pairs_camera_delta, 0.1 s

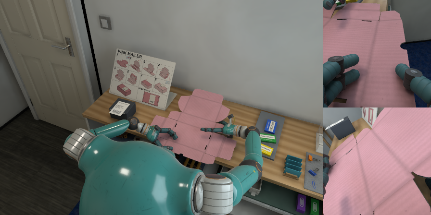R 268 101 1434, -77 -12 62, 63 -21 74, 126, tips 0 -75 145, 12 75 146, -12 74 146. L 57 187 1391, 89 44 9, -34 79 -50, 48, tips 0 33 146, 12 -32 147, -12 -31 146. Base. Camera 1890, -1 -76 -65

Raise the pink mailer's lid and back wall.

R: position x=+4 y=-15 z=-7 rotation rx=+0.6 ry=-1.4 rz=-0.3 thumb thumb_x=+0 thumb_y=+0 thumb_z=+0 index index_x=+0 index_y=-1 index_z=+0 middle middle_x=+0 middle_y=+0 middle_z=+0 | L: position x=-1 y=+11 z=+12 rotation rx=-6.0 ry=-2.6 rz=+3.2 grip=+2 thumb thumb_x=+0 thumb_y=+2 thumb_z=+0 index index_x=+0 index_y=+0 index_z=+0 middle middle_x=+0 middle_y=-1 middle_z=+1 | base forward=+0 left=+0 turn_left=+0.0
